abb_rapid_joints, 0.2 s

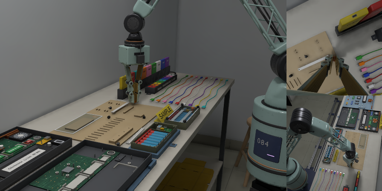R joints 46 32 116 0 32 49, 493 -485 858, 0 0 -100, -100 9 0, 11. Torso joints 15. Base. Camera 1403 696 1299, -61 -74 -28, -78 63 2
MoveAbsJ [46.3,32.0,115.8,-0.1,32.3,48.7], vmax, fine, tool0;
g_MoveTo 10.6;
Set_torso [15.3];
Set_base [0.0,0.0,0.0];

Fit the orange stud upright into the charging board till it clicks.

MoveAbsJ [45.7,31.5,116.3,-0.1,32.3,66.3], vmax, fine, tool0;
g_MoveTo 0.0;
